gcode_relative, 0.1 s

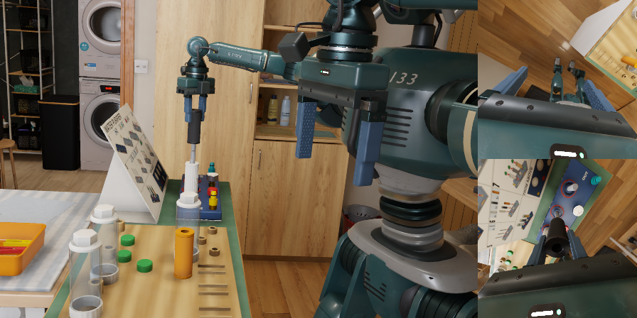R 211 -667 265, 0 0 -100, -95 -32 0, 40. L 362 207 374, 0 0 -100, 0 -100 0, 110. Base. Camera 713 658 515, -43 -87 -25, -90 43 7

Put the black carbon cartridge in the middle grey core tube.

T1 G91 G1 X0.2 Y0.6 Z-7.6 A0.0 B0.0 C0.0 S33.6
